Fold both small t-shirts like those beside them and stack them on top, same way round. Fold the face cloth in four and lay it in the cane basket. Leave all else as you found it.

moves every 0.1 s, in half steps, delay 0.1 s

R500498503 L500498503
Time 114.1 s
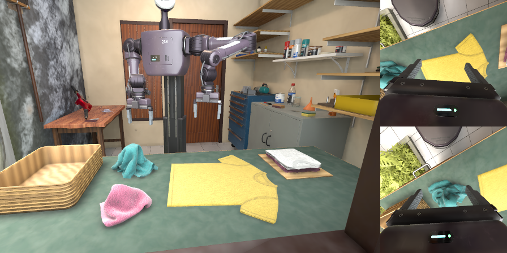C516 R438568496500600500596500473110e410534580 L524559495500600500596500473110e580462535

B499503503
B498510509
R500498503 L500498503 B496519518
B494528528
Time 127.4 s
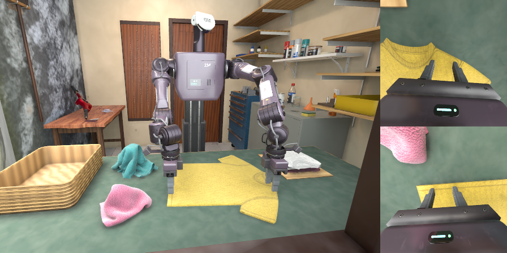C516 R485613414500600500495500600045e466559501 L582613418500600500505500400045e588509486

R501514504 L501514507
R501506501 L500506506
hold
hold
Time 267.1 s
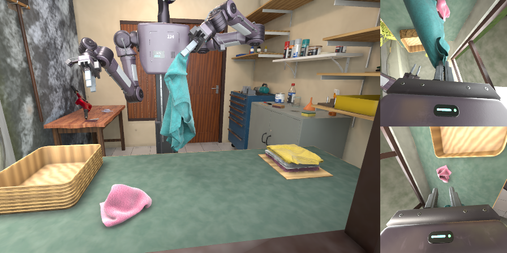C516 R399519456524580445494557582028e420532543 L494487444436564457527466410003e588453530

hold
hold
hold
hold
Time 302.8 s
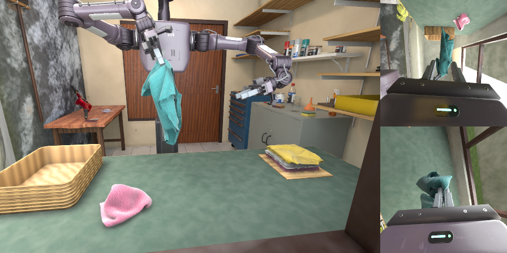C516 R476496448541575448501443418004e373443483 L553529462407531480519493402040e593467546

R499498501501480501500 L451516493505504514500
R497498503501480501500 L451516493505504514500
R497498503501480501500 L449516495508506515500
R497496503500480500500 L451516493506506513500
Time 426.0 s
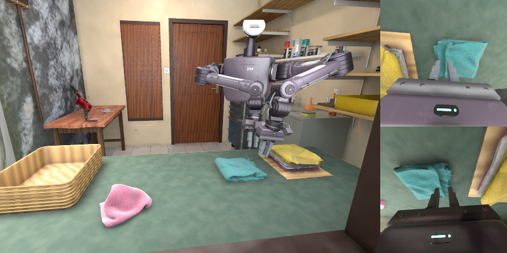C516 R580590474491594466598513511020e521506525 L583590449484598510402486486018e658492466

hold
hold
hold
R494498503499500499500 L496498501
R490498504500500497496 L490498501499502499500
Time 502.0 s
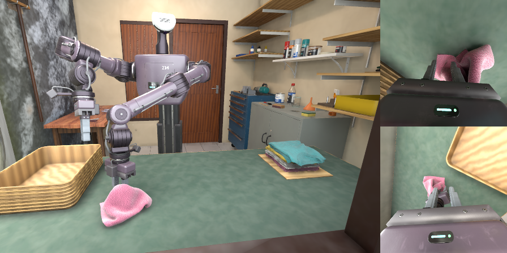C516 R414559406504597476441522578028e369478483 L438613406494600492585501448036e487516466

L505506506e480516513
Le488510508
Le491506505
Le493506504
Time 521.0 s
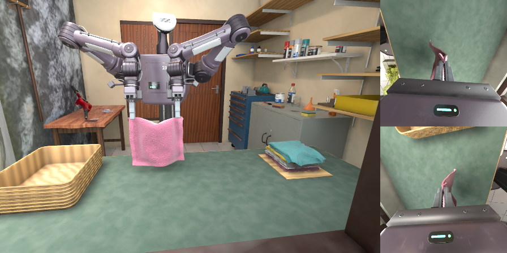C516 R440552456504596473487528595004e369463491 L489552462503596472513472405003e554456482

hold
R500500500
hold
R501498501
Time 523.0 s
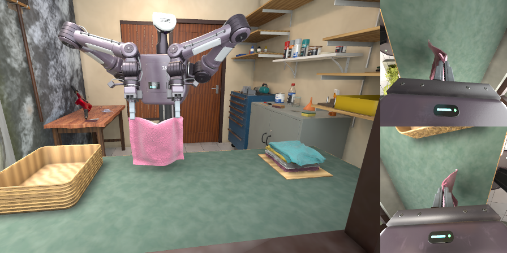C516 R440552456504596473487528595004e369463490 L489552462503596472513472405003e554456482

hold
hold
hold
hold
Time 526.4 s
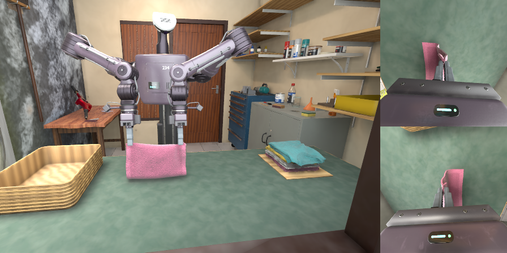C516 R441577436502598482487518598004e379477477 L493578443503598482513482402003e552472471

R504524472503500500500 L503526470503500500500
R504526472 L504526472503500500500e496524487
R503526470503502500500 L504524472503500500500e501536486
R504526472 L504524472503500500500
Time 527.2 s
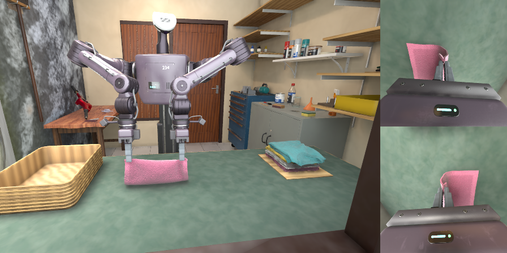C516 R443588423502599485487515598004e387484472 L494589431502599486514486402003e551481466

L500502497
R499500501
hold
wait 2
R499498501
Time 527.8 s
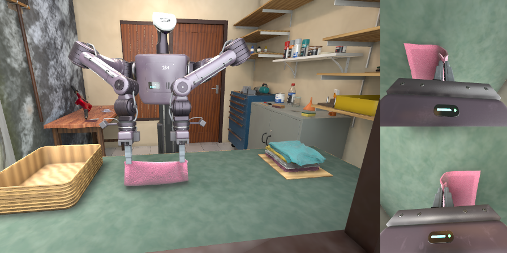C516 R443588423502599486487514598004e388485472 L494590430502599486514486402003e551482466

hold
R499498501
hold
R497498503
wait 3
R498500507 L497500506
R497502511 L497500511
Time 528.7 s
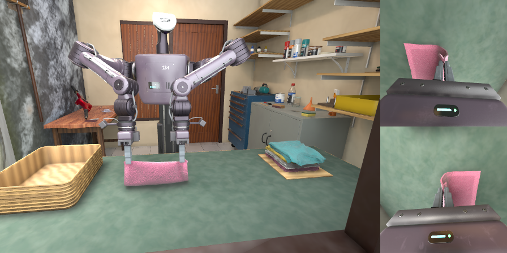C516 R443588423502599486487514598004e388485472 L494590430502599486514486402003e551482466

R495506518 L496502517
R493510522499500499500 L495504521e500514497
R493512525497500500500 L493506525499500499500e502520496
R493514528497500500500 L493506525e502520496
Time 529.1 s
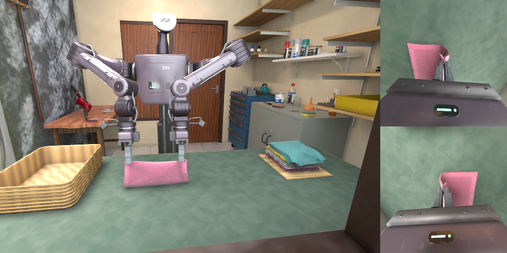C516 R442591427502599485487515598004e385486472 L493591434502599485514485402003e551484466

R494516529 L496510525497500500500
R497518530497500500500e493504501 L496514525497502500500
R497518527 L497518527497502500500
R496518525497500500500 L496520525497500500500
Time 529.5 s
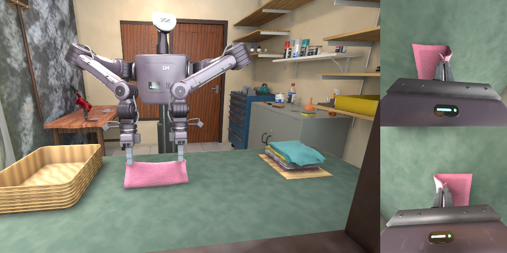C516 R441595433502598483487517598004e383487473 L493594440502599483513483402003e552486466

R496520525 L496522525
R495522524499500499500 L495524524499500499500
R495524524 L498524521
R496524522 L498524521
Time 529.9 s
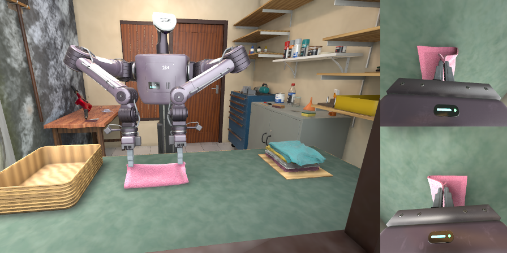C516 R440600438503598481487519597004e381489473 L492600444503598482513482403003e550490464

R496524520 L498526521
R498526518 L496526520
R498528518 L498526518e500526497
R498528515 L498526515e504536499
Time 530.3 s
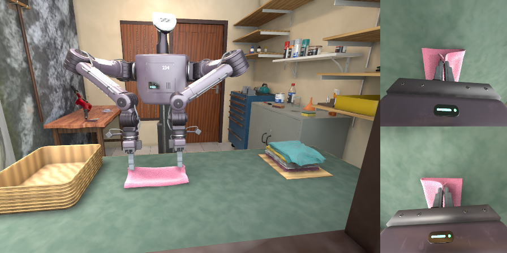C516 R440607442503598482487519597004e381493473 L491607449503598482513482403003e550494463

R499526514e497528497 L499526511e499532499
R498522510e494532500 L499524511e497524497
R498518507503502500500e499524499 L498518507501500501500e497516497
R498510504e501514499 L498510504503500500500
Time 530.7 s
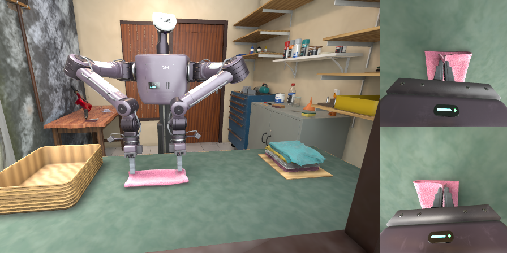C516 R439611443503598482487518598004e380499472 L491611450503598482513482403003e550500463

R500504503 L501506504
hold
hold
L500498503
hold
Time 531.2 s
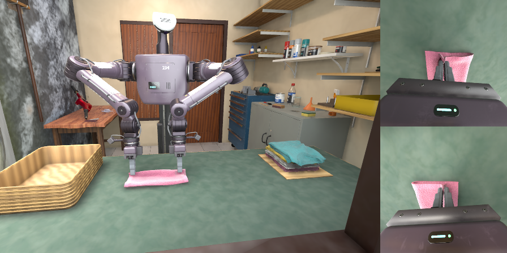C516 R440612443503598483487518598004e380499472 L491612450503599483513483402003e549500463

hold
R500500503
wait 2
R498500504503500500500 L500498503501500501500
R500500506504500502500 L500498503504500502500
R498498507507500502500 L500498503507502502500
R498498507510500502500 L499498501508502500500
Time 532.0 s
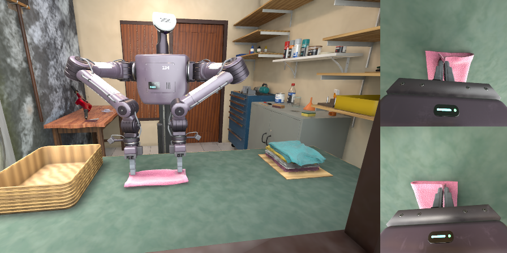C516 R440612444502599485487515598004e381499472 L491612450502599486513486402003e550500463

R498498507510500502500 L497496503508500500500
R500498508510500502500 L498496504508500500500
R498498507507500502500 L500498503507500502500
R500498506506500500510 L500498503504500502510
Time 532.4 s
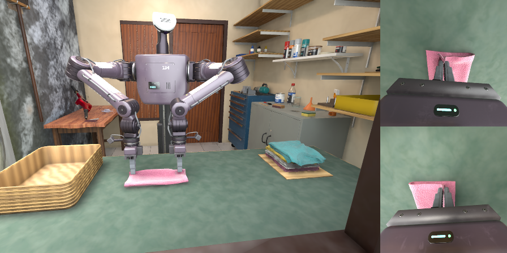C516 R439612445500600492486508599004e382499472 L491612450501600492513492401003e551500463

R500498508504500499505 L500498506503500500506
R498498510503500500512 L498498510503500500512
R497498508503500500500 L498498510503500500500
R500498508503500500509 L498498510503500500520
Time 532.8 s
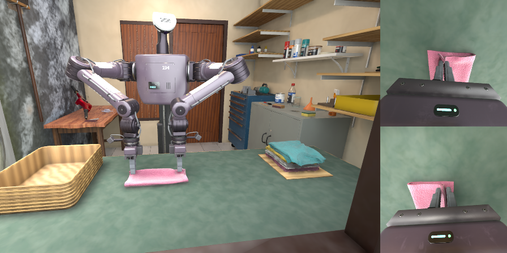C516 R439612447501600495486505599009e382499472 L491611452501600494513494401013e551500464

R500498508504500502500 L500498508504500502500
R498498510504500502508 L501498510504500502522
R498498510 L500498508503500500500
R498496510503500500508 L498498510503500500508
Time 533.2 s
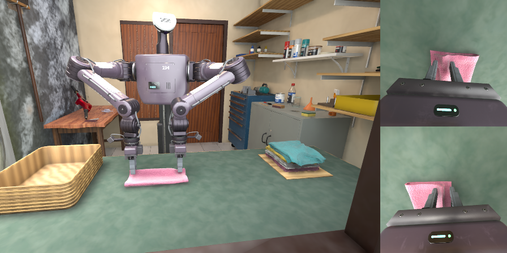C516 R439611448500600497486503599031e382499472 L491611453500600497513497401030e551500464

R497496508 L498496510503500500500
R497498508503500500507 L498496510503500500508
R498498510 L498498510503500500500
R500498508503500500500 L498498510503500500500
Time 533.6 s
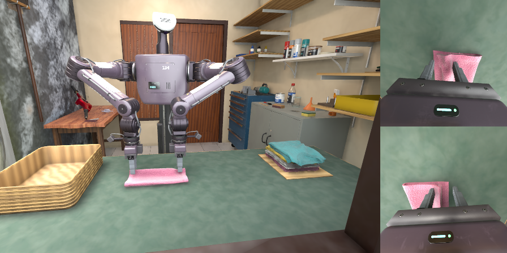C516 R439611450500600499486501599046e381499472 L491611455500600499513499401046e552500464

R500494508 L498494507
R498488507 L498488504
R498480504 L498480504
R498476504 L498474507
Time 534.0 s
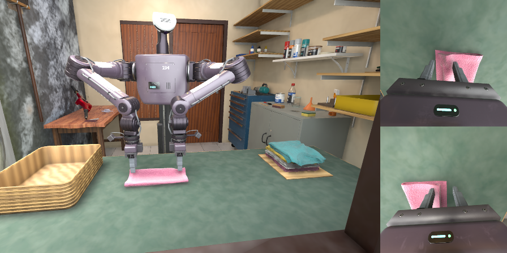C516 R438609451500600500486500599046e381498472 L490609456500600500513500401046e552499464

R500470503 L500470506
R500466503 L500466503
R500464503497500500500e497476503 L500466500499500499500e500476503
R500466500e496474504 L500466500497500500500
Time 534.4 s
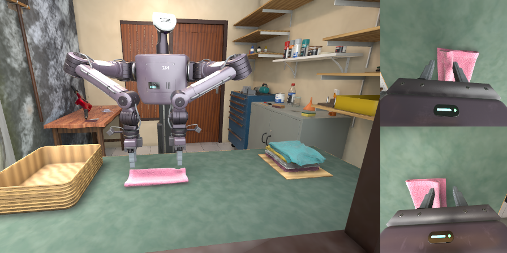C516 R439602451500600499486501599046e379493473 L490602456500600499513499401046e553495465

R499470499497500500500 L499468501496500498500
R500474500497500500500 L499472501
R500480500497500500500 L500480500497500500500
R500484497 L500486500
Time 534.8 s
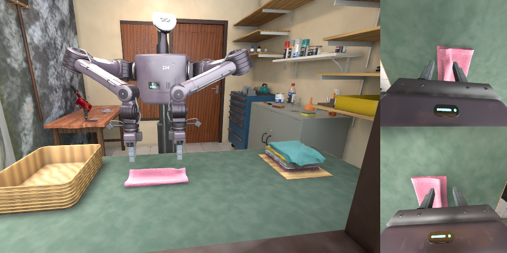C516 R439596450500600497486503599046e378490474 L490596456500600497513497401046e554491466

hold
hold
hold
R502500496 L500498494500500500497
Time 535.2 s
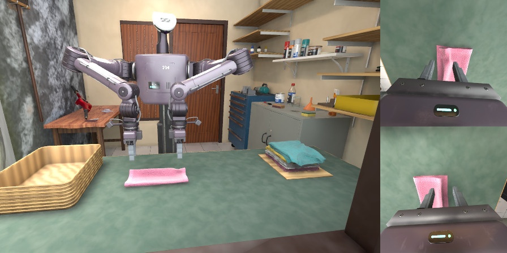C516 R439595450500600497486503599046e378489474 L490595456500600497513497401046e555491466

R503500486500500500495 L501498486500500500495
R507500475 L501500477
R509502468500500500492 L503504470
R510506461 L503506465
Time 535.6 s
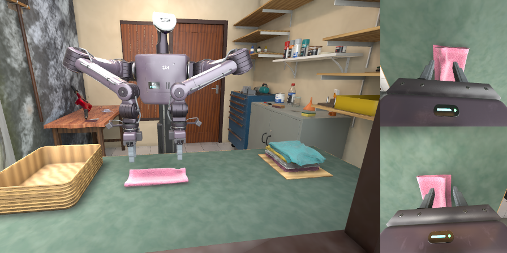C516 R440596445500600497486503599038e381490473 L491595451500600497513497401041e554491466

R511508455 L503508459501500499495
R509510454501500499500 L503512456
R506516456 L503516456
R505522461 L505522461501500501500
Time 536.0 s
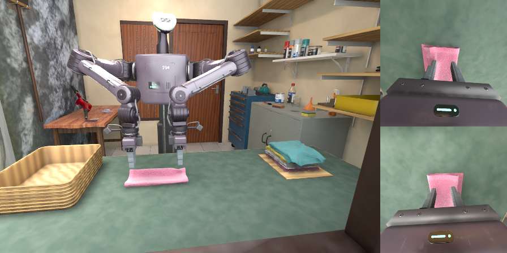C516 R442599434500600499486501599038e387493471 L492599441501600498513498401036e552493465

R506528465500500500500 L506528465503500500500e479512489
R504536472501500501500 L506536473
R502540482e533526492 L501540480500500500500
R500540492500500500500e524524494 L500540492
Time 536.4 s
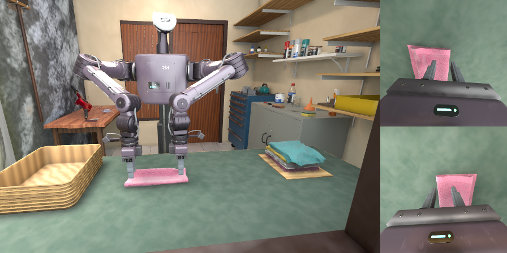C516 R443607428500600500486500599038e394498469 L493607434500600500513500401036e548497463

R500536497 L500534497
R499528501 L499526501
R499518501 L497518503
R499508501 L500510503
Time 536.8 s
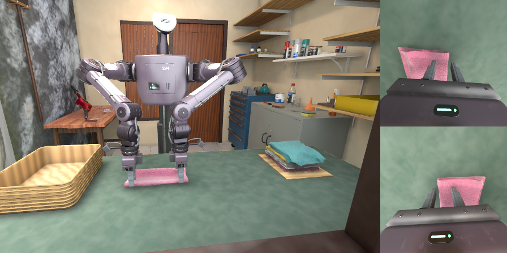C516 R443613427500600500486500599038e396503468 L493613434500600500513500401036e547501462

hold
hold
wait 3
L497498503
hold
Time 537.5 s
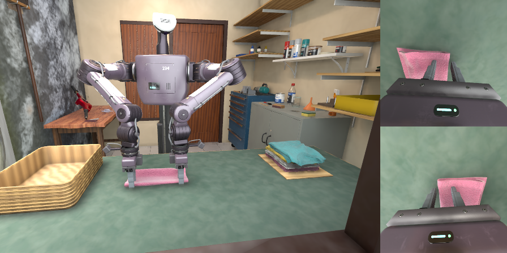C516 R444613427500600500486500599038e396503468 L493614433500600500513500401036e547501462

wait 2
R498500504
R498504507 L500502506
R498506507 L498504507
R500504506 L500506506
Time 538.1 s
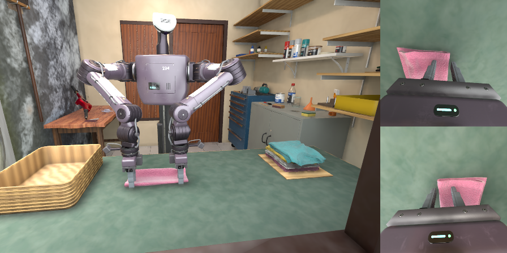C516 R443614427500600500486500599037e396503468 L493614434500600500513500401036e547501462

R498504504 L498506504
L500506503
L500506503
R498504504
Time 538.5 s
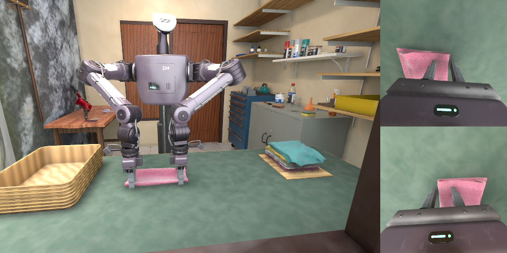C516 R443615427500600500486500599037e396503468 L493615434500600500513500401036e546502462

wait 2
R498504504 L500506503
hold
R498504504500500500494 L498504504500500500495
R498504507 L498506507
R498504510500500500488 L500506508500500500490
R497504511 L498504510
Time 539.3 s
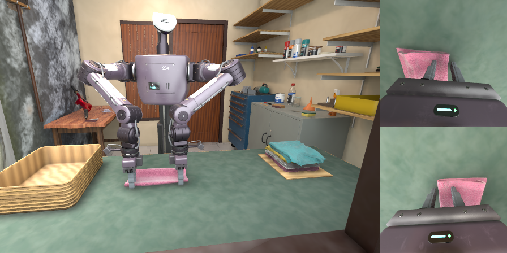C516 R443615428500600500486500599036e396504468 L493615434500600500513500401036e547502462

R498504507499500499491 L498504513500500500486
R497504506 L500506506
R497504506500500500494 L500506506499500499494
R498506507 L498504507
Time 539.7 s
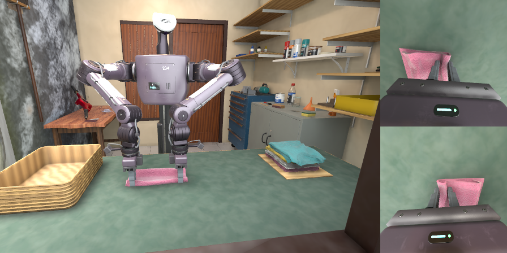C516 R443615429500600500486500599016e395503468 L492615436500600501513501401016e547502462

R498504507500500500495 L500506506500498500495
R498504510 L500506508
R497506508500500500496 L500506508500500500496
R498504510 L498506510
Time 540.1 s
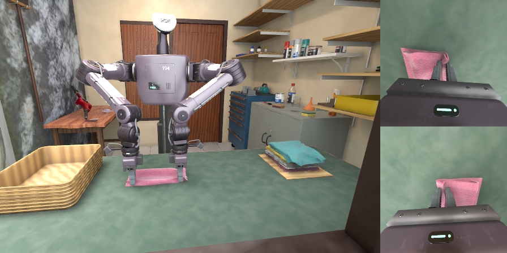C516 R443615430500600500486500599006e394503468 L492615437500600500514500401008e547502462

R498504510 L499506511
R497504511 L499504511500500500500
R497504511 L499506511
hold
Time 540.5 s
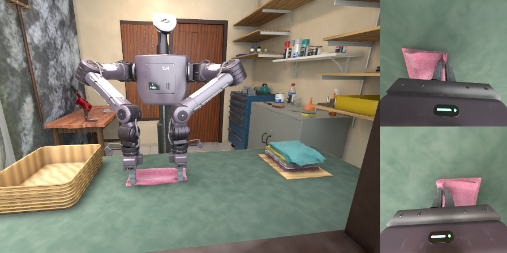C516 R443615431500600499486501599006e393503469 L492615437500600499514499401007e548502462

L500504508
hold
hold
R497506506 L500506506
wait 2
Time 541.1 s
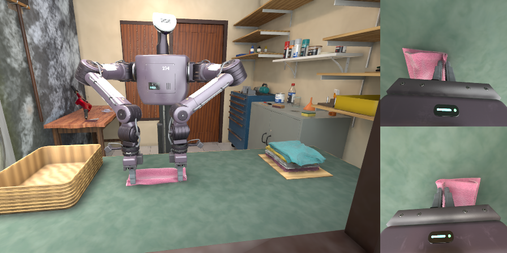C516 R443615431500600499486501599006e393503469 L492615438500600499514499401007e548502462

R497500508 L500500508
R497492511 L498492510
R495482513 L499482511
R497472514501502501500 L499472514
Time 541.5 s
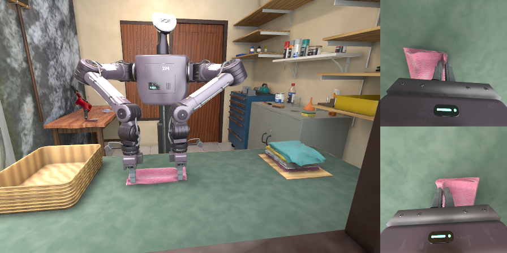C516 R443613432500600500486500599006e392502469 L492613439500600500514500401007e549501463

R496464517 L499464517
R495460521 L498460518501502501500
R496462522 L496462522
R494464527 L496464525e503478503
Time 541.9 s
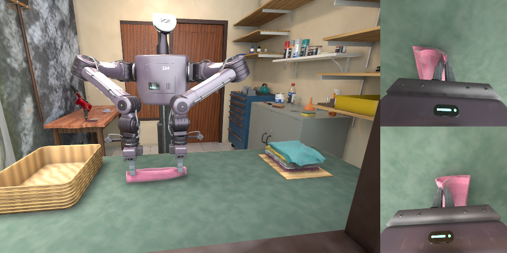C516 R442604437499600500487500599006e388497470 L491604443499600500513500401006e552497464

R496466528 L497466530
R494466529 L496466531
R494470532 L494468532
R494470532 L494470532
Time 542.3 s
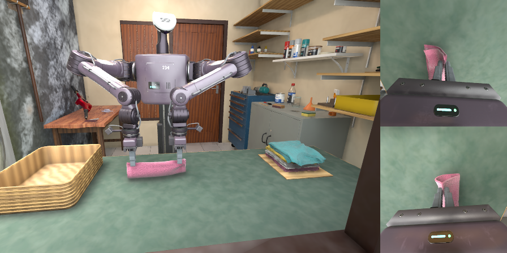C516 R441598442500600500487500599006e383492472 L491598449500600500513500401006e554493466

R496470534 L494472535
R495472537e484480509 L495472537
R495474537e484480509 L495474537
R494476538e484486509 L495476537
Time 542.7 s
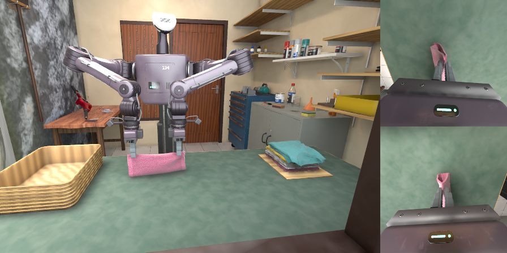C516 R440591450500600500487500599006e379488474 L490592456499600500513500401006e556491467

R496480534e485490508 L496478534
R494484529e490492507 L494482529
R496488522 L496488522
R498492518 L498492518
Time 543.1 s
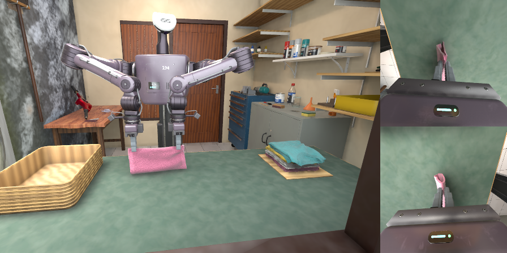C516 R439588456500600500487500599006e376486476 L489588463500600500513500401006e556489467

hold
hold
hold
R500498503
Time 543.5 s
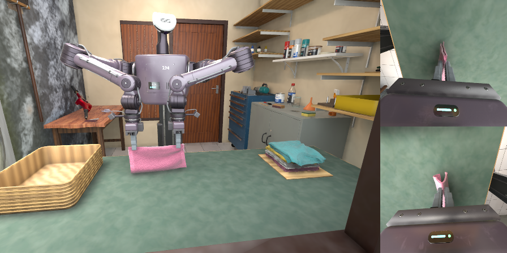C516 R439588457500600500487500599006e376486476 L489587463500600500513500401006e556489467

hold
L498500504
hold
hold
